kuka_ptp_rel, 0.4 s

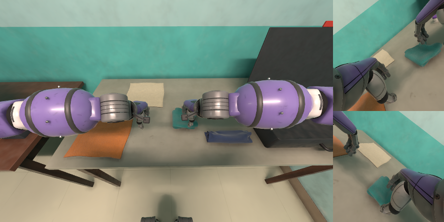R joints 108 47 -103 125 38 -68 81, 472 -96 111, 1 1 -100, 98 18 1, 50, tips 15 14 124, 21 79 125, 4 79 125, -13 79 122. L joints 98 50 -92 128 36 -73 77, 462 103 111, 1 -1 -100, -99 16 -1, 50, tips 15 -15 124, 21 -79 125, 4 -79 125, -13 -80 122. Torso joints 439. Base. Head 0 49. Camera 161 0 520, 66 0 -75, 0 -100 0

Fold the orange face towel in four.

R: PTP_REL {A1 -1.90, A2 -3.37, A3 1.45, A4 0.82, A5 -1.45, A6 -9.84, A7 9.87}
R: GRIP(49.5)
L: PTP_REL {A1 -1.36, A2 -4.83, A3 1.10, A4 -1.18, A5 -1.67, A6 -8.79, A7 8.66}
